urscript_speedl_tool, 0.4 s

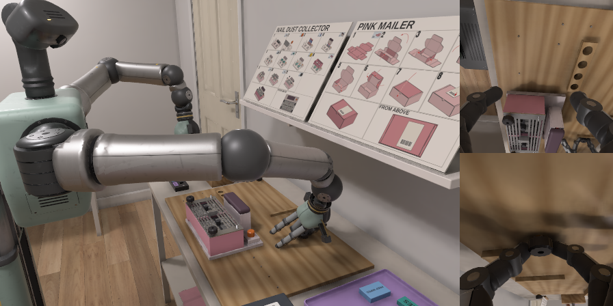R 202 584 940, -11 86 49, -96 3 -27, 19, tips 0 -14 145, 23 97 134, 0 22 146, -23 98 133. L -160 441 1225, 9 97 -22, 93 0 38, 74, tips 0 47 145, 23 -103 129, 0 -45 147, -23 -102 129. Base. Camera 614, -1 32 95, 100 4 0

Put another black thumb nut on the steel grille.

speedl(in_tool([-0.005, 0.102, -0.067, -0.03, -0.07, -0.05]), a=5) # right
rq_move(247) # right
set_thumb([0.000, -0.015, 0.007]) # right
set_index([0.000, -0.023, 0.014]) # right
set_middle([0.000, 0.024, 0.012]) # right
set_ring([0.000, -0.018, 0.014]) # right
speedl(in_tool([0.001, 0.001, 0.000, 0.00, 0.00, 0.00]), a=5) # left
rq_move(103) # left
set_thumb([0.000, 0.000, 0.000]) # left
set_index([0.000, 0.000, 0.000]) # left
set_middle([0.000, 0.000, 0.000]) # left
set_ring([0.000, 0.000, 0.000]) # left
set_base([0.000, 0.000, 0.000])
